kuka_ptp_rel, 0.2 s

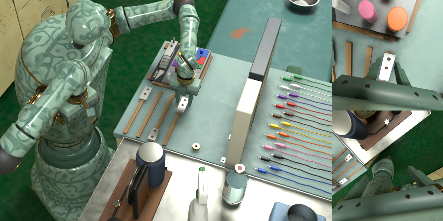R joints 169 67 -97 122 -109 161 -163, 296 -299 267, 0 0 -100, -37 -93 0, 110. L joints 122 32 -102 108 -108 100 -46, 493 119 22, -1 0 -100, 100 2 -1, 39. Torso joints 194. Base. Camera 830 -1051 1359, -22 62 -75, 93 35 2

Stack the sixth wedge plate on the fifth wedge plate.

L: PTP_REL {A1 -0.26, A2 0.05, A3 -0.12, A4 0.09, A5 -0.18, A6 -0.26, A7 0.16}
